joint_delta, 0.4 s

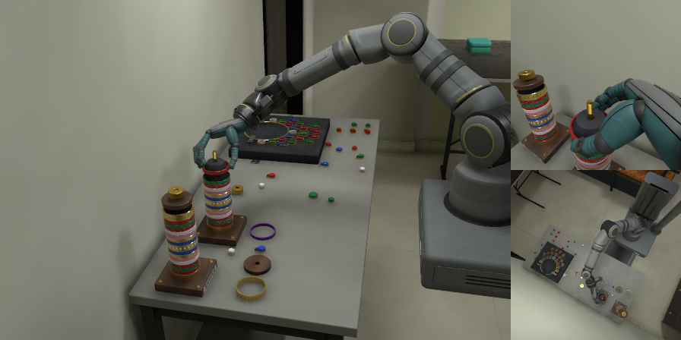R joints 44 52 40 80 44 43 -48, 609 25 181, -6 74 -66, 98 17 10, 51, tips 13 7 105, 17 66 105, 3 74 105. Torso joints 537. Base. Camera 262 980 709, 23 -85 -48, -97 -24 -4

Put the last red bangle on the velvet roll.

R500520499500500490481499t500499500i500500500m500501500 B500500500
